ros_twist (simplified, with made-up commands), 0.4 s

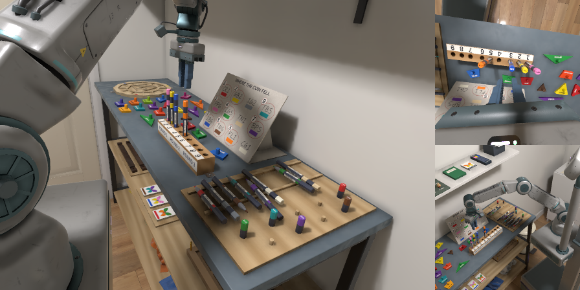R 401 542 190, -5 -1 -100, -38 92 1, 18. Base. Camera 202 -280 391, 33 84 -43, 94 -33 7

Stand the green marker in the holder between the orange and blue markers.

twist: {linear: {x: 0.083, y: -0.168, z: -0.033}, angular: {x: -0.10, y: 0.16, z: 0.67}}
gripper: {position: 0.018}
cmd_vel: {linear: {x: 0.000, y: 0.000}, angular: {z: 0.000}}
